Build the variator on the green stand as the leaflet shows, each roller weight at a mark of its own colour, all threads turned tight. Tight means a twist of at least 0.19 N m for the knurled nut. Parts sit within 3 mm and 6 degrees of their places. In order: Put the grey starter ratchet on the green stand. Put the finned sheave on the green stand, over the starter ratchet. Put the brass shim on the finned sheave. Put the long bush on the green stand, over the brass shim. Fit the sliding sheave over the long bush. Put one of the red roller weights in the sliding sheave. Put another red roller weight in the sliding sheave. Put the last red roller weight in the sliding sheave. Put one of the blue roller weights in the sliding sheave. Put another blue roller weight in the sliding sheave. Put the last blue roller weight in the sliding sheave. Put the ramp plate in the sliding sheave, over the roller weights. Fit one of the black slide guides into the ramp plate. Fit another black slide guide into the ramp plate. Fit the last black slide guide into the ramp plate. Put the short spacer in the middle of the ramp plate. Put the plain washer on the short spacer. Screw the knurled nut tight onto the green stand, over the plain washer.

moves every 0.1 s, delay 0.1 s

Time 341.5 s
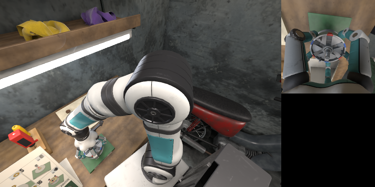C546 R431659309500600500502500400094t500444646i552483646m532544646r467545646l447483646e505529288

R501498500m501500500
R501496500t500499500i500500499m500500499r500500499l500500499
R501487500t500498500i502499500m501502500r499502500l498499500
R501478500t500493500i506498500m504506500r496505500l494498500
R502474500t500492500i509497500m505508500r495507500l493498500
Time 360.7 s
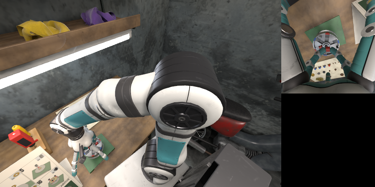C546 R432648304500600500414500551149t500381627i611463629m508509646r431595629l487495647e514528286

R504505497
hold
R501499501500500500500
hold
hold
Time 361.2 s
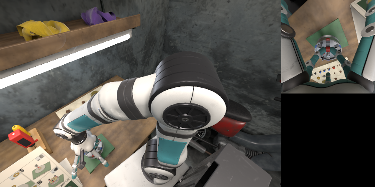C546 R433651302500600500418500557149t500381627i611463629m508509646r431595629l487495647e514528285

hold
hold
hold
R500500501
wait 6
R502503500500499500500
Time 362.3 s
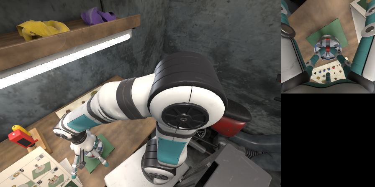C546 R433651302500600500418500557149t500381627i611463629m508509646r431595629l487495647e514528285

R502507500500498500500
R502508500
R501508500500499500500
R501507500
